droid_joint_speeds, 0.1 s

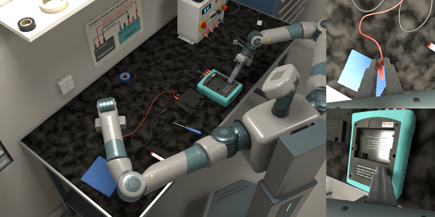R joints 106 45 -104 118 -63 55 -139, 501 -79 71, -9 51 -86, 38 -78 -50, 0. L joints 76 99 -57 109 -82 108 -8, 350 639 129, -1 1 -100, -32 -95 0, 15. Torso joints 637. Base. Camera -601 790 1501, 59 -25 -77, -42 -91 -3

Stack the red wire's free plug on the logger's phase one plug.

[0.00, 0.00, 0.00, 0.01, 0.00, 0.00, 0.01, 1.00, 0.00, -0.54, 0.14, 0.02, -0.01, 0.13, 0.67, 1.00, 0.000, 0.000, 0.000, 0.00]
